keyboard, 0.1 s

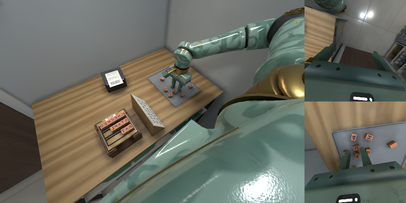R 133 498 430, 0 100 -1, -66 1 75, 31. L -520 213 -170, 0 100 0, -76 0 -65, 110. Base. Head -40 56. Camera 561, 0 83 56, 100 0 0

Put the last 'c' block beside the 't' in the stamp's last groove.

R> f3 w1
